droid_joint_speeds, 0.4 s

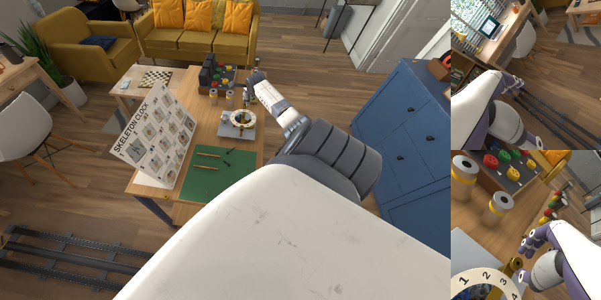R joints 9 48 14 64 26 -56 29, 473 -720 108, 0 -1 -100, 61 -79 0, 21, tips 10 29 124, 24 65 125, 6 65 125, -10 41 65, -21 39 59. L joints 95 43 -68 113 68 -98 64, 539 150 493, 0 0 -100, -100 0 0, 96, tips 15 12 123, 21 -106 124, 4 -106 125, -13 -107 122, -28 -104 102. Torso joints 836. Base. Head -52 55. Camera 94 -57 737, 36 -45 -82, -78 -62 0

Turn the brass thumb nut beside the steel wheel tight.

[0.17, 0.06, -0.13, -0.24, 0.41, 0.19, -0.64, 0.76, 0.006, -0.003, 0.002, 0.000, 0.000, 0.000, 0.000, 0.000, 0.000, 0.000, 0.000, 0.000, 0.000, 0.000, 0.000, 0.00, -0.01, 0.00, 0.00, 0.00, -0.01, 0.01, 0.00, 0.000, 0.000, 0.000, 0.000, 0.000, 0.000, 0.000, 0.000, 0.000, 0.000, 0.000, 0.000, 0.000, 0.000, 0.000, 0.000, 0.000, 0.000, 0.000, 0.00, 0.00]
